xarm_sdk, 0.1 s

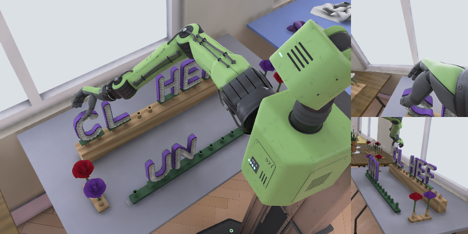R 461 -608 1062, 70 14 -70, 23 -97 3, 59, tips 15 9 125, 21 83 126, 4 83 125, -13 85 122. Base. Camera 472 275 2055, -26 -56 -79, -91 41 1
arm.set_servo_cartesian([461.2, -607.7, 1061.5, 177.7, -45.2, 14.9])
arm.set_gripper_position(519)
arm.move_thumb(15.2, 9.3, 124.6)
arm.move_index(21.2, 82.9, 125.5)
arm.move_middle(3.9, 82.7, 125.3)
arm.move_ring(-12.5, 84.6, 122.1)
base.move(0.0, 0.0, 0.0)

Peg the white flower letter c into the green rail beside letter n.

arm.set_servo_cartesian([450.6, -609.9, 1038.3, 179.2, -45.4, 12.2])
arm.set_gripper_position(448)
arm.move_thumb(15.2, 12.4, 124.6)
arm.move_index(21.2, 77.9, 125.5)
arm.move_middle(3.9, 77.7, 125.3)
arm.move_ring(-12.5, 79.6, 122.1)
